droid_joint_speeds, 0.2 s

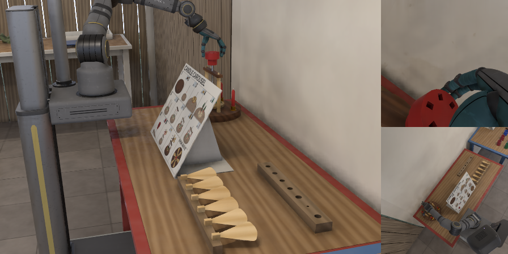R joints -75 44 -72 97 41 36 4, 551 159 261, 0 0 -100, 99 -15 0, 63, tips 12 1 105, 20 77 106, 5 77 105. Torso joints 594. Base. Camera 31 -1605 594, 22 92 -34, 97 -24 -2

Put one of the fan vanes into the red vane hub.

[-0.05, -0.07, -0.13, -0.11, -0.11, 0.19, 0.06, 0.09, 0.000, -0.013, 0.000, 0.000, 0.012, 0.000, 0.000, 0.014, 0.000, 0.000, 0.000, 0.000, 0.00]
